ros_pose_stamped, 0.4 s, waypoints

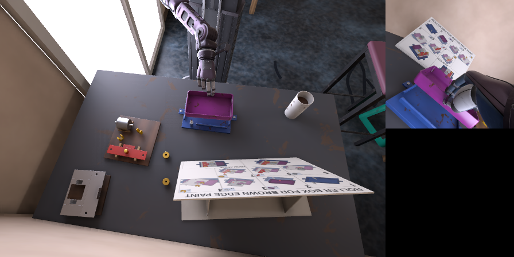R 376 152 86, 37 21 -91, 86 30 42, 0, tips 13 36 103, 20 46 105, 5 45 105, -9 36 47, -18 35 43. Base. Camera 795 259 694, -38 -17 -91, -38 93 -1
pose: {position: {x: 0.3755, y: 0.1523, z: 0.0856}, orientation: {x: 0.559, y: 0.800, z: 0.196, w: 0.091}}
gripper: {position: 0.0000}
thumb: {thumb_x: 0.0134, thumb_y: 0.0364, thumb_z: 0.1033}
index: {index_x: 0.0202, index_y: 0.0458, index_z: 0.1054}
middle: {middle_x: 0.0054, middle_y: 0.0446, middle_z: 0.1053}
ring: {ring_x: -0.0087, ring_y: 0.0357, ring_z: 0.0471}
little: {little_x: -0.0183, little_y: 0.0352, little_z: 0.0427}
base: {forward: 0.0000, left: 0.0000, turn_left: 0.000}

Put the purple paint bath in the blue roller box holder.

pose: {position: {x: 0.3740, y: 0.1506, z: 0.0770}, orientation: {x: 0.567, y: 0.793, z: 0.204, w: 0.090}}
thumb: {thumb_x: 0.0174, thumb_y: 0.0715, thumb_z: 0.0793}
index: {index_x: 0.0138, index_y: 0.0219, index_z: 0.0915}
middle: {middle_x: 0.0028, middle_y: 0.0224, middle_z: 0.0895}
ring: {ring_x: -0.0090, ring_y: 0.0352, ring_z: 0.0468}
little: {little_x: -0.0180, little_y: 0.0352, little_z: 0.0426}
